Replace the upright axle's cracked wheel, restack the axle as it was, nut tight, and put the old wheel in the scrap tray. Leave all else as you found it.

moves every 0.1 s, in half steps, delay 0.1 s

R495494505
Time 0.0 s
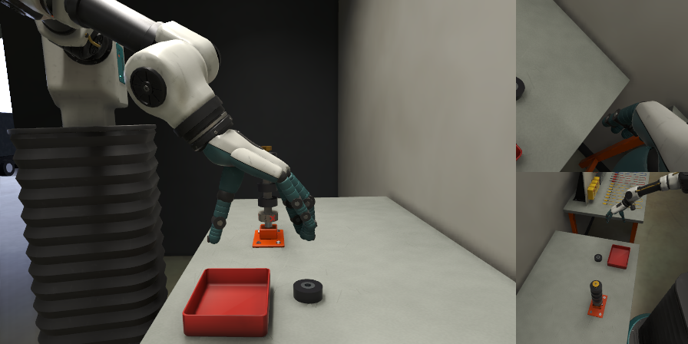C508 R499536358500600500599500517096t515488623i521606624m504606625r487607622l472604602e415444383

hold
Ri501500500r500489501l500498501
Ri502500500m501500500r500458494l502476507
Rm502500500r502436467l506446496
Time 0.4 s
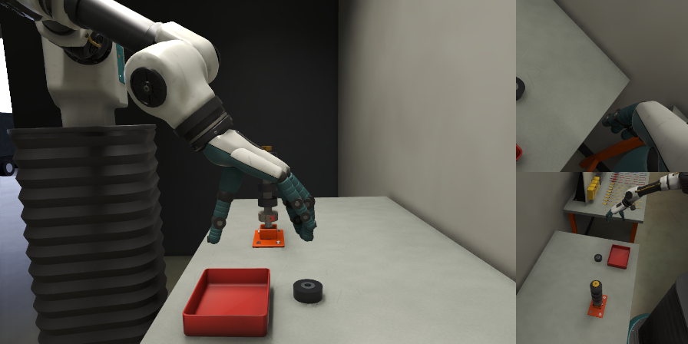C508 R499536358500600500599500517096t515488623i522605624m504606625r487600622l472603603e415444383

Rm502500500r503448447l507438468
Ri501500500r502475456l504462454
Rr501496479l502488462
Rl500500484
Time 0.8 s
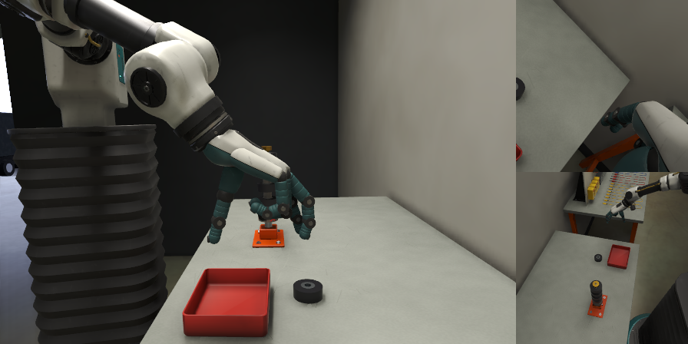C508 R499536358500600500599500517096t515488623i523605624m506606625r490539572l478538570e415444383

Rr500501495l501500495
Rl500500498
R493496507r500500498
R493498514504502501500r500500499
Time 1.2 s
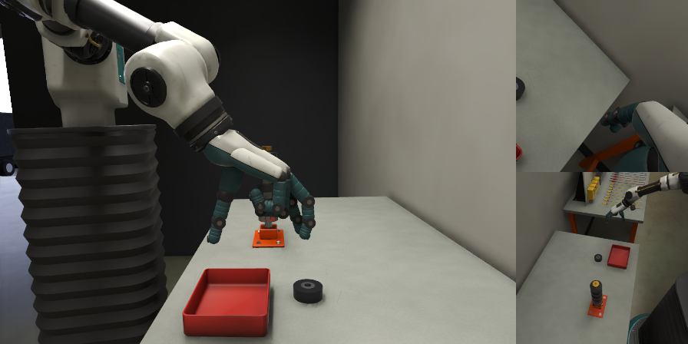C508 R499536358500600500599500517096t515488623i524605624m506606625r490540567l479539560e415444383

R490502520509502502500
R489506527511502504500r500501499
R486510533513504505500
R488512541516504507500
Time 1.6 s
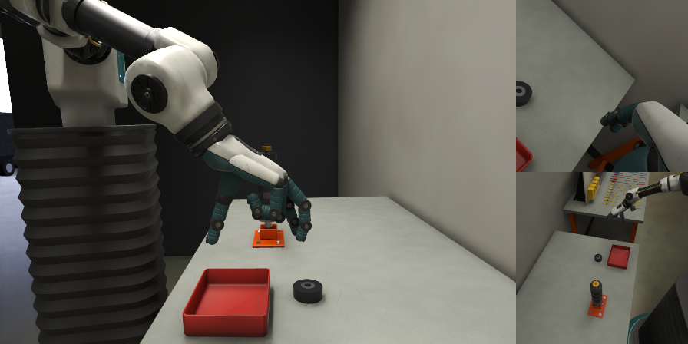C508 R498538362498600506599501516096t515488623i524605624m506606625r490540566l478539560e414446383

R490514549520504506500
R493518557522506508500
R495518564522506510500
R501518573523506512500
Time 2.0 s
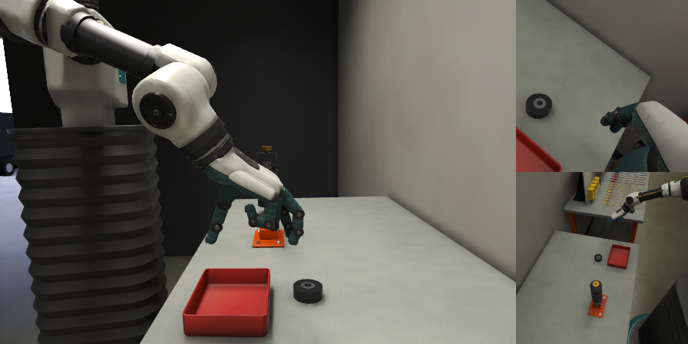C508 R496542372493598520599505513096t515488623i524605624m506606625r490540566l478539560e410454382

R506516580523506512500
R512516587523506512500
R522512596523508514500
R529504602523508514500
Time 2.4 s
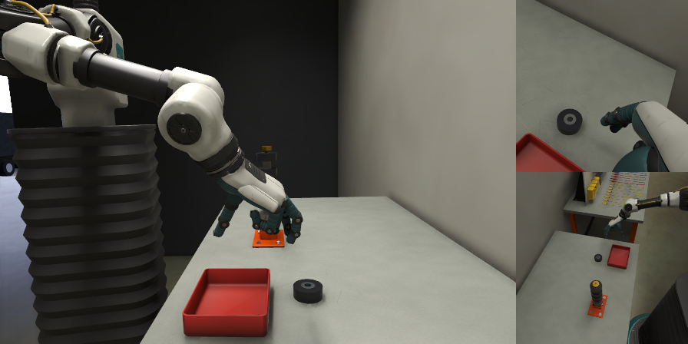C508 R498546388486593535599511510096t515488623i524605624m506606625r490540566l478539560e408467385

R538496609521510514500
R547488611517510513500
R555482611513512512500
R561474610508512509500
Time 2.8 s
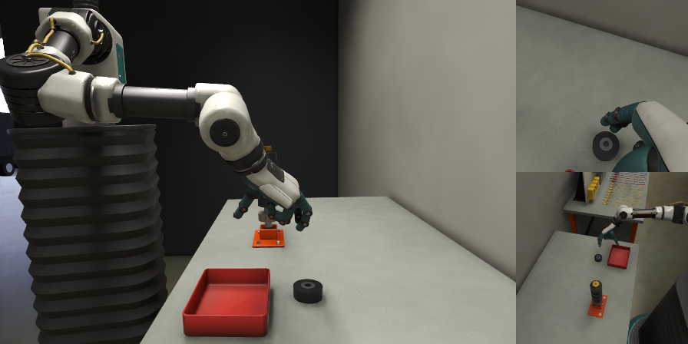C508 R505545409480585548598520505096t515488623i524605624m506606625r490540566l478539560e411483393

R566468603504514507500
R566466595497516505500
R566466584492518502500
R562468573490518500500
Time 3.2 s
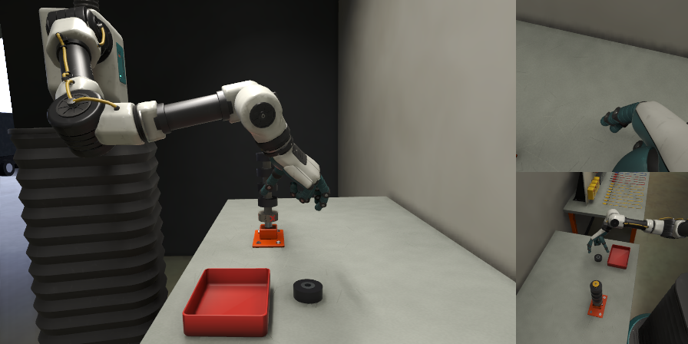C508 R518539429481584551597524496096t515488623i524605624m506606625r490540566l478539560e421498407

R556470564485516499500
R550472555483516497500
R545474552481516496500
R540474547479514496500
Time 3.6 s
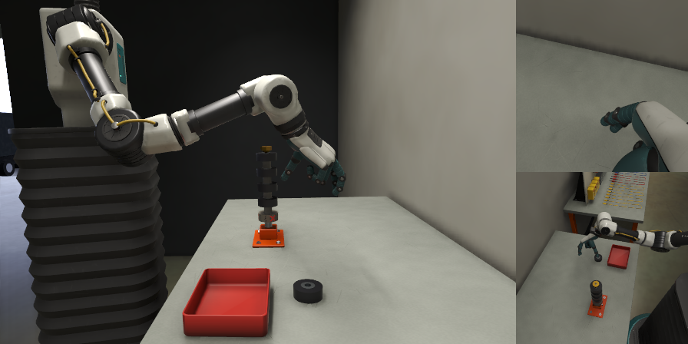C508 R529534441488588545596522482096t515488623i524605624m506606625r490540566l478539560e432506425

R534472546477514499500
R528470545477514499500
R524466548477514499500
R520460547477512499500
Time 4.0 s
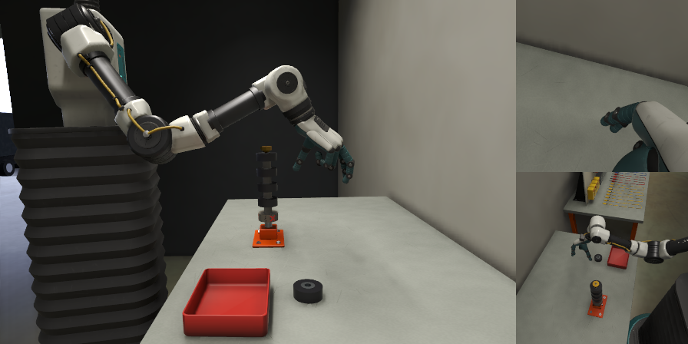C508 R537530449493594533594518470096t515488623i524605624m506606625r490540566l478539560e441508443

R516456548479512498500
R512454547481512498500
R508450547482512500500
R503446546482512500500
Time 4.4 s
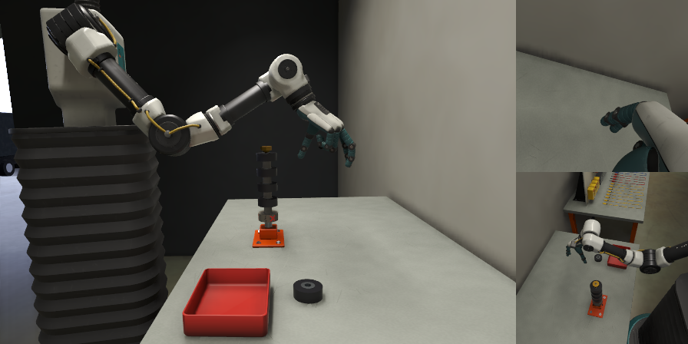C508 R540522458496598520591512460096t515488623i524605624m506606625r490540566l478539560e446507459

R501448545484512499500
R497448544485510499500
R496450540487510498500
R493450536487508498500
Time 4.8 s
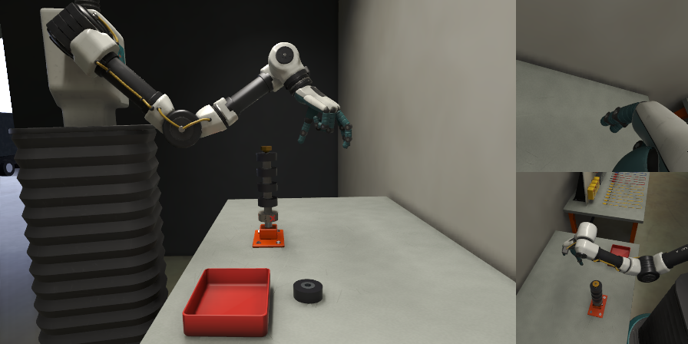C508 R540512466498599510588506453096t515488623i524605624m506606625r490540566l478539560e450503473

R492456532489508498500
R491458528491508498500
R491466524494506499500
R492470520494504499500
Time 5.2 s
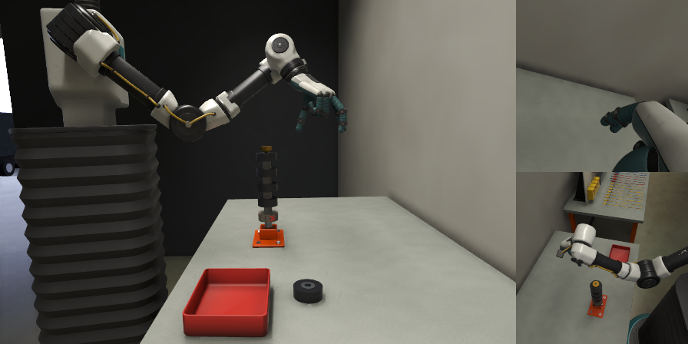C508 R539504471500600503585502447096t515488623i524605624m506606625r490540566l478539560e452499482

R493476516494504499500
R494482511
R495488507
R497492505
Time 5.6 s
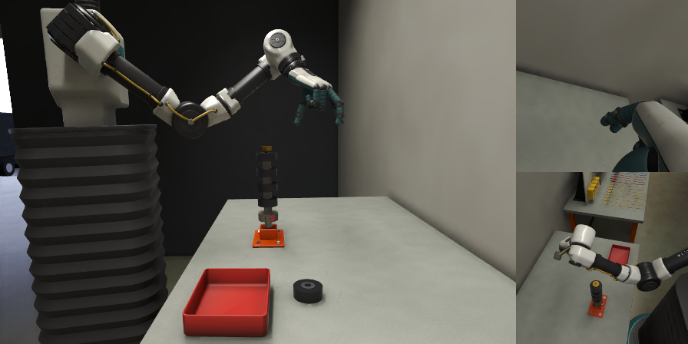C508 R539500474500600500584500445096t515488623i524605624m506606625r490540566l478539560e452497486

hold
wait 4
R495494503
hold
hold
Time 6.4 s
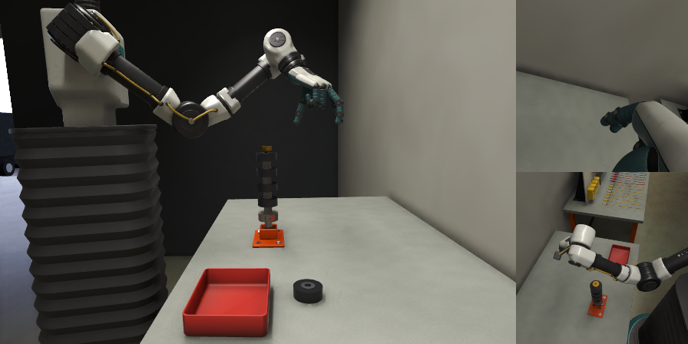C508 R538500474500600500584500445096t515488623i524605624m506606625r490540566l478539560e452496487

R496496503
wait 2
B499499501
B497497505
B493493512
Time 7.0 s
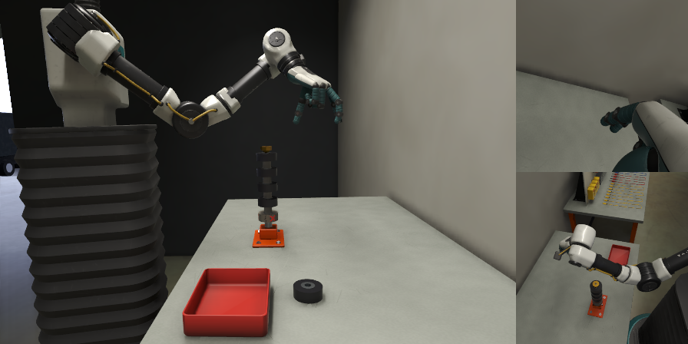C508 R538500474500600500584500445096t515488623i524605624m506606625r490540566l478539560e452496487

B488487519
B484483525
B481479532
B477475538
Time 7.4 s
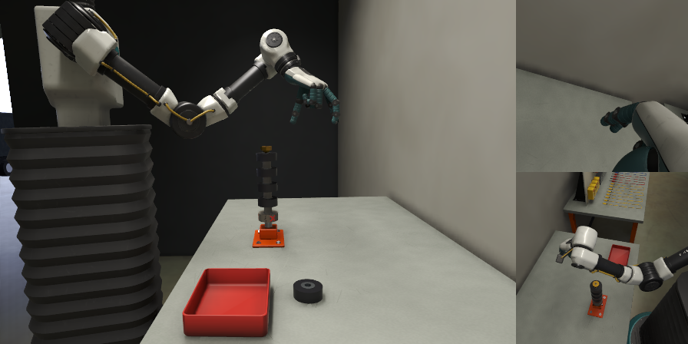C508 R536499477500600500587500450096t515488623i524605624m506606625r490540566l478539560e449497485

B474471543
B472469546
B470466550
B469464553
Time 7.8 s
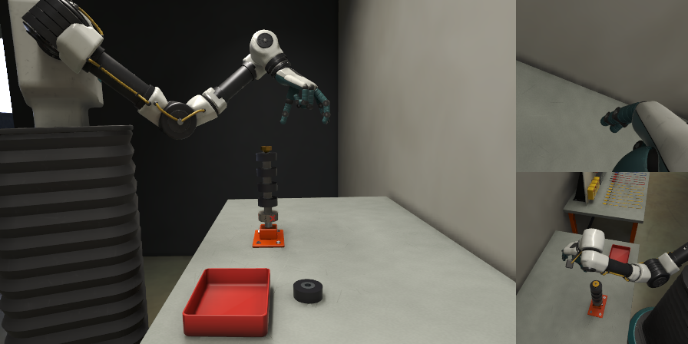C508 R530499483500600500592500461096t515488623i524605624m506606625r490540566l478539560e443497479

B468463555
B467462556
B467462556
B467463556
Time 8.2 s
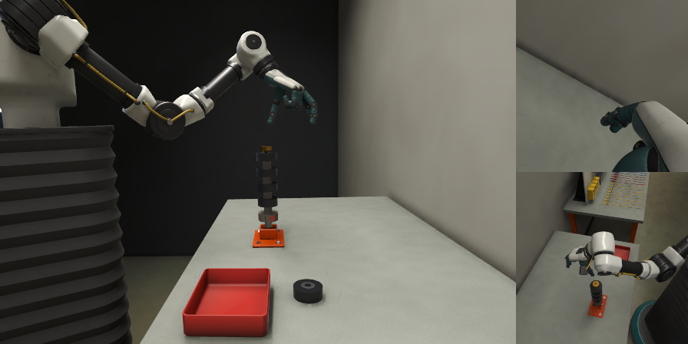C508 R522499489500600500597500477096t515488623i524605624m506606625r490540566l478539560e437496471

B468464553
B470466551
B473469547
B475471542
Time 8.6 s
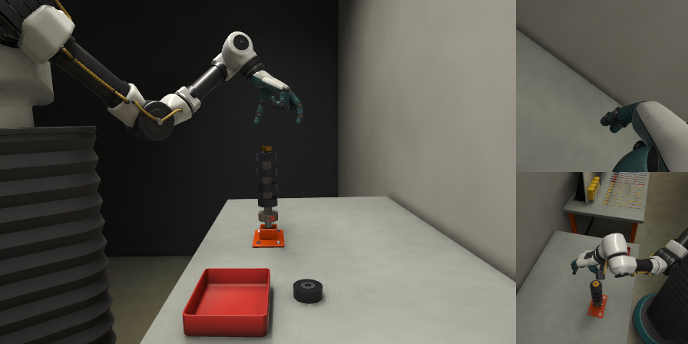C508 R512499493500600500600500493096t515488623i524605624m506606625r490540566l478539560e431496462

B477475537
B481479532
B485484525
B489488518
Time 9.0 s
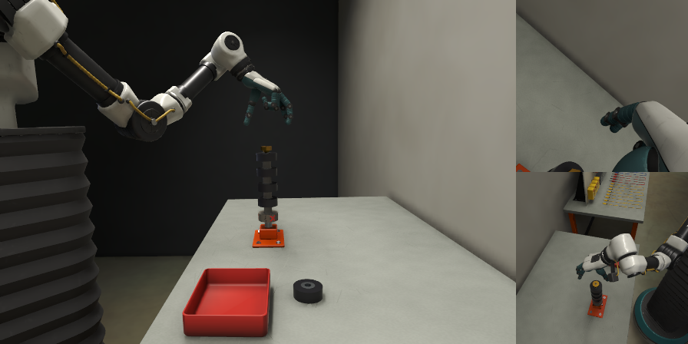C508 R506499495500600500600500505096t515488623i524605624m506606625r490540566l478539560e428496456

B493493511
B497497505
hold
hold
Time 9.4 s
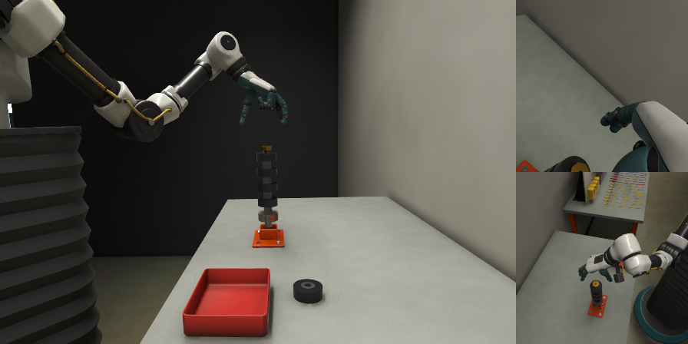C508 R503499496500600500600500508096t515488623i524605624m506606625r490540566l478539560e427496454

hold
hold
hold
hold
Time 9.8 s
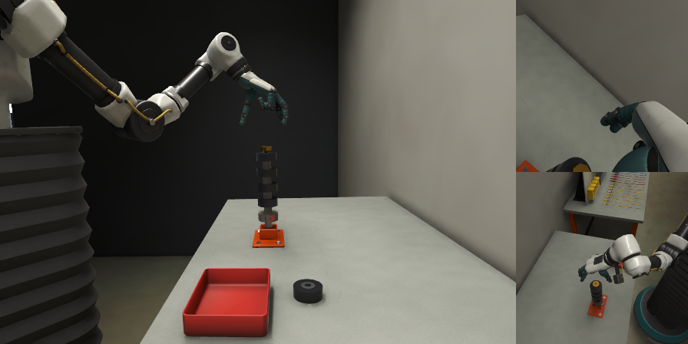C508 R503500497500600500600500508096t515488623i524605624m506606625r490540566l478539560e428496453

hold
hold
R498504498500496500500t500505501i500493501m500494500
R499512494500490500500t500512501i500485501m500488500
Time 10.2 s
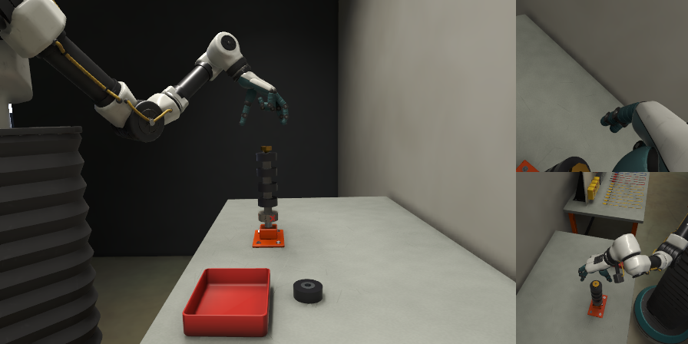C508 R503500496500600500600500508096t515488623i524605624m506606625r490540566l478539560e428496453

R502526489500480500500t500512501i500486501m500488500
R502536489500474500500t500513500i500489500m500488500
R504540489500472500500t500512500i500489500m500488500
R502538489500474500500t500513500i500489500m500488500
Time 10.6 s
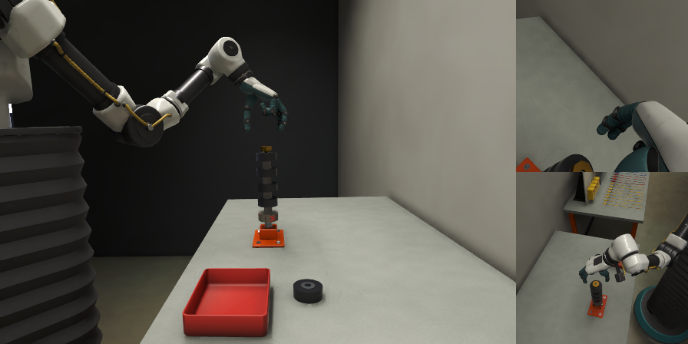C508 R504504495500600500598500520075t515501624i524590626m506593625r490540566l478539560e428500449

R500536492500482498500t500513500i500489500m500488500
R499538496500488498500t500503500i500499500m500499500
R498536498t501511499i500495499m500495499r500500498l501501498
R498530498502498500500t500503500i500498500m500496500r500500499l501500500
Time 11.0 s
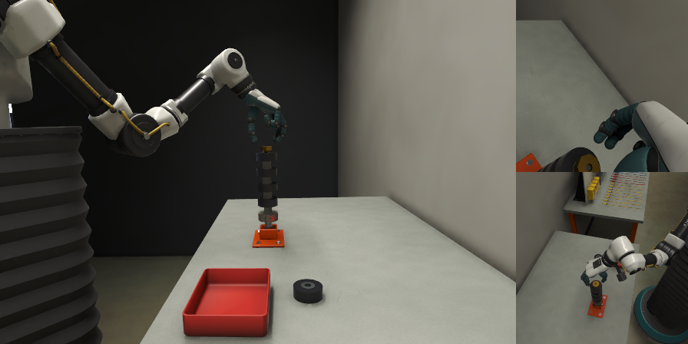C508 R505513493500600500594500533049t515515624i524578626m506580625r490540566l478539560e428505444

R496516499i500497500r500500501
Rt500504500i500497500m500498500r500500501
Rt501516497i499491498m500493498r500500498l500500498
Rt500504500i500494500m500494500r500500499l499500500
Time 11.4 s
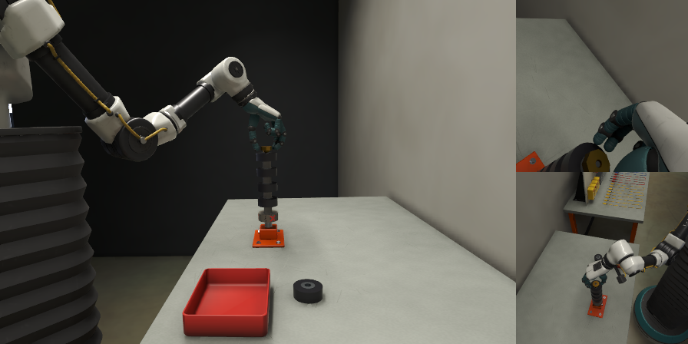C508 R505517493500600500594500534041t515519624i524575625m506576625r490540566l479539560e427507442

Rt499508501i500489501m500489501r500500501
R498498500t499495501i501493501m500491501r500500501l500500501
R498498500t500508498i500497499m500498499l501500500
Rt502519494i499495497m500495497r500500497l501501497
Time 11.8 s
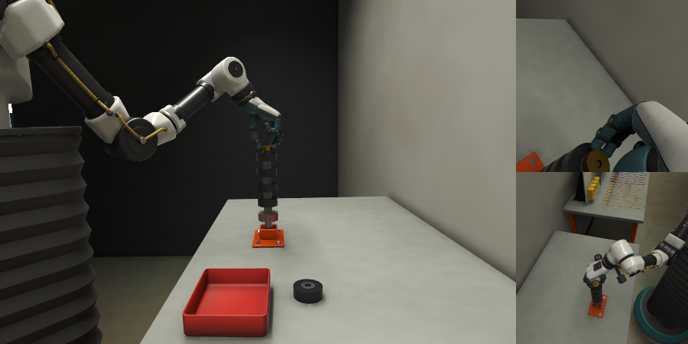C508 R505517493500600501594500534026t515526625i524566626m506567626r490540566l478539559e427507442

Rt503529490i498492496m500493495
Rt503526491i498491497m500492496r500500497
Rt503526491i498487497m500488496r500500497l501500498
Ri498487496r500500497l501500498
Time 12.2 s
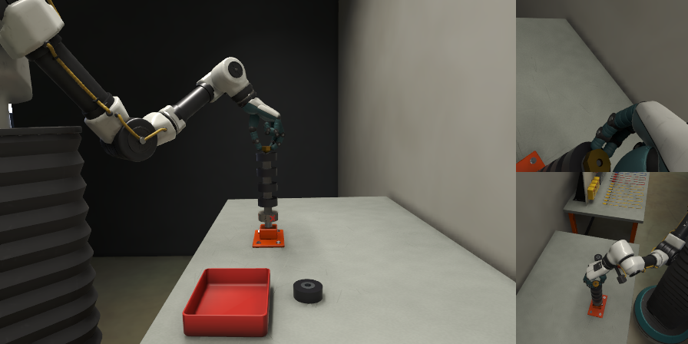C508 R505517493500600500594500534023t515529623i524567625m506568624r490540563l479540557e426507442

Rr500500497l500500498
Rr500500497l500500498
hold
R498496500500478500500r500501497l500501498
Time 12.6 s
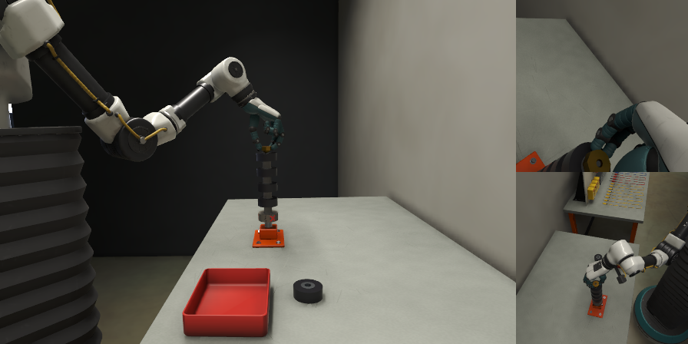C508 R505517493500600500594500534023t515528624i524566625m506567625r490540559l479540554e427507442

R498496500500438500500
R498496500500404500500
R498496500500388500500t501527490i498489497r499501499l500501499
R498494500500386500500
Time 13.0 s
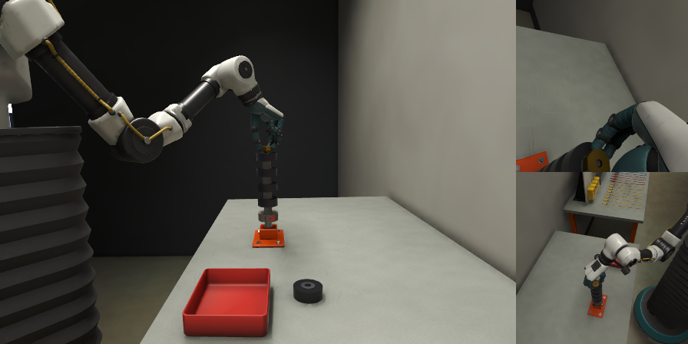C508 R505517493500600500571500570021t522529624i523565624m506565624r490541557l478541552e432508436

R496494501502386500500t492525491i499488497m500492497r500501499l500501499
R494494501502408500500t488524491i499487496r500502499
R494494501502448502500t486524491
hold
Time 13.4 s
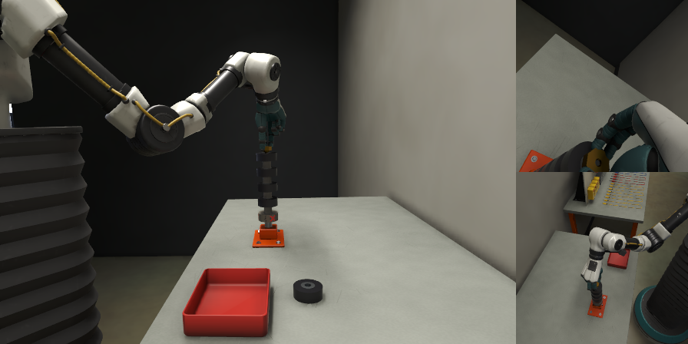C508 R505517493500600499513501599020t522530624i523566625m506565625r490543556l478542551e445503428

R498494502502496500500
Ri499489497m500489495
hold
Rt498519493i499492498m500491496
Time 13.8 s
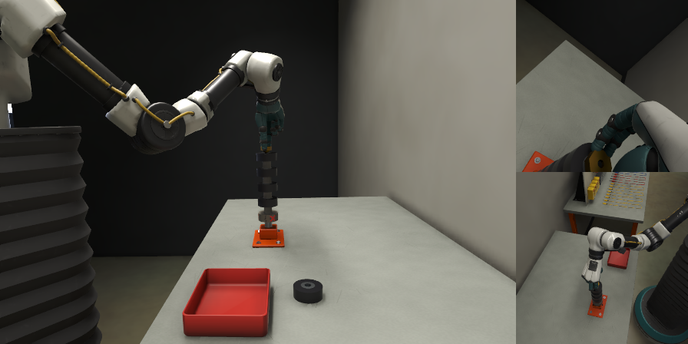C508 R504517493500600500509500600021t516529624i523565625m506567625r490543556l478542551e447502427

Rt499507498i499498499m500497499
Rt500499500i499501500m500501500
Rt500497500i500503500m500503500
Rt499496500i500505500m500505500
Rt498483499i500518500m500516500r500498504l501498502
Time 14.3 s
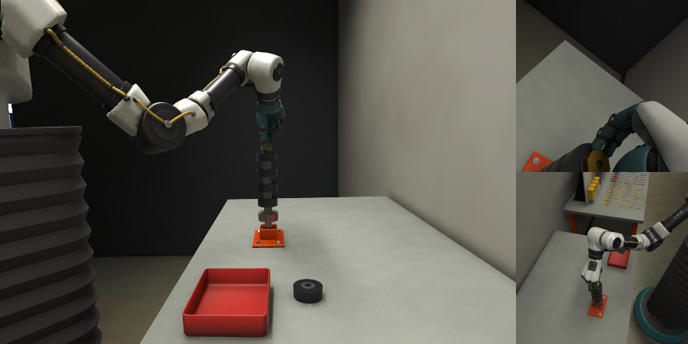C508 R505517493500600500509500600027t517526624i523567625m506569625r490543556l478542551e447502427

Rt498468498i500529500m500526500r500499503l500499503
Rt499474499i500522500m500520500r500498507l501498506
Rt500487500m500511500r500500504l500499503
Rt500499501r500500504l501498503
